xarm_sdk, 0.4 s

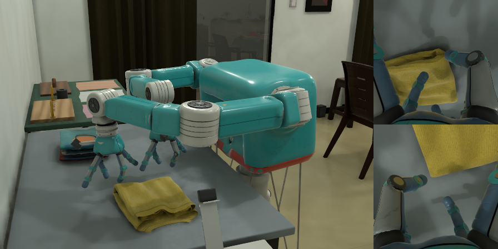R 375 99 73, -4 7 -100, 49 -87 -8, 38, tips 0 -26 123, 96 0 108, 0 26 123, -92 0 112. L 541 126 66, -4 7 -100, 52 -85 -8, 39, tips 0 26 123, 96 0 109, 0 -26 123, -92 0 112. Base. Camera 713 1120 539, -35 -88 -31, -93 37 0
right.set_servo_cartesian([374.7, 99.3, 72.9, -175.4, 0.1, 29.3])
right.set_gripper_position(257)
right.move_thumb(0.0, -25.7, 122.9)
right.move_index(96.3, 0.0, 108.3)
right.move_middle(0.0, 25.7, 122.8)
right.move_ring(-92.1, 0.0, 112.2)
left.set_servo_cartesian([541.0, 126.3, 65.6, -175.5, 0.0, 31.2])
left.set_gripper_position(261)
left.move_thumb(0.0, 26.4, 123.2)
left.move_index(96.2, 0.0, 108.5)
left.move_middle(0.0, -25.7, 123.3)
left.move_ring(-92.3, 0.0, 112.0)
base.move(0.0, 0.0, 0.0)

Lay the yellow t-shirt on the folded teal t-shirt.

right.set_servo_cartesian([391.2, 105.9, 65.9, -175.4, -0.2, 30.2])
right.move_thumb(0.0, -25.5, 123.0)
right.move_index(95.9, 0.0, 108.9)
right.move_middle(0.0, 26.1, 122.7)
right.move_ring(-95.7, 0.0, 108.8)
left.set_servo_cartesian([526.7, 122.0, 61.9, -175.5, 0.0, 30.7])
left.set_gripper_position(265)
left.move_index(96.9, 0.0, 108.0)
left.move_middle(0.0, -26.4, 123.6)
left.move_ring(-95.1, 0.0, 109.0)
base.move(-0.1, 0.0, 0.0)
